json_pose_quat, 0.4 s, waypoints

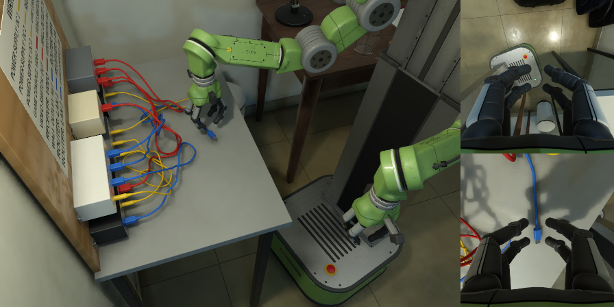R 404 -319 52, 0 0 -100, -100 0 0, 26, tips 19 -21 146, 18 21 147, -18 21 146, -18 -21 146. L 278 198 51, 0 0 -100, 94 -35 0, 20, tips 18 18 147, 18 -18 147, -18 -18 147, -18 18 147. Base. Camera 759 363 841, -34 -53 -78, -84 54 0
{"right": {"position": [0.404, -0.319, 0.052], "rotation": [0.001, -0.708, 0.706, 0.001], "gripper": 0.026, "thumb": [0.019, -0.021, 0.146], "index": [0.018, 0.021, 0.147], "middle": [-0.018, 0.021, 0.146], "ring": [-0.018, -0.021, 0.146]}, "left": {"position": [0.278, 0.198, 0.051], "rotation": [0.003, 0.823, 0.568, 0.000], "gripper": 0.020, "thumb": [0.018, 0.018, 0.147], "index": [0.018, -0.018, 0.147], "middle": [-0.018, -0.018, 0.147], "ring": [-0.018, 0.018, 0.147]}, "base": [0.000, 0.000, 0.000]}

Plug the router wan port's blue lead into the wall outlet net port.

{"right": {"position": [0.403, -0.316, 0.014], "rotation": [0.053, -0.707, 0.704, -0.051], "thumb": [0.018, -0.021, 0.146], "index": [0.018, 0.022, 0.146], "ring": [-0.018, -0.022, 0.146]}, "left": {"thumb": [0.018, 0.017, 0.147], "middle": [-0.018, -0.017, 0.147]}}
